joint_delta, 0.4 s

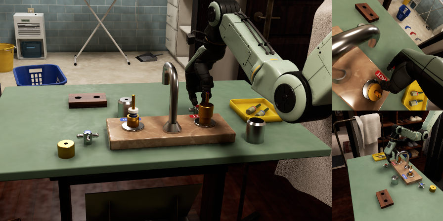R joints 10 29 87 -2 -96 -1, 678 -120 879, -30 5 -95, 94 -16 -30, 23, tips 22 29 147, 19 92 150, 8 52 89, -13 48 80. Torso joints 645. Base. Camera -119 559 1278, 76 -53 -39, -56 -83 4

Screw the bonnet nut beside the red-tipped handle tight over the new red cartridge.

R504365696518568480510t494489501i501500500m500500500r500500500 B500500499
